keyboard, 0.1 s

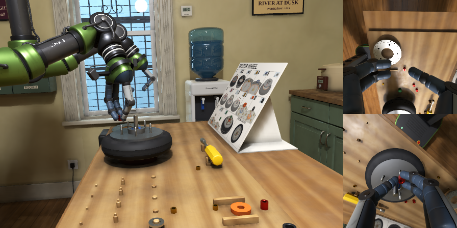R -143 138 765, -3 100 4, -72 -5 69, 3, tips 0 -11 145, 12 9 146, -12 11 146. L -140 116 1154, 0 100 0, 100 0 1, 30, tips 0 24 129, 12 -23 131, -12 -23 131. Base. Camera 284, -1 18 98, 100 4 0

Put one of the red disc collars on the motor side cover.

R> f3 x3
